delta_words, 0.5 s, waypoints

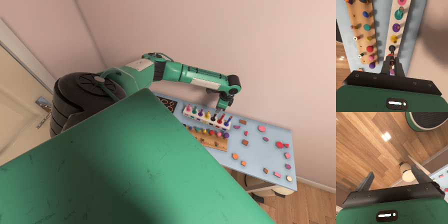R 622 609 -293, 0 100 0, -62 0 79, 110. L 291 709 473, -1 100 1, 42 0 91, 14. Base. Head 52 57. Camera 863, 0 84 54, 100 0 0

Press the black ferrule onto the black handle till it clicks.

R right 0 L left 1 down 18 away 2 tipnear 1 tipright 1 close 14 B500500500
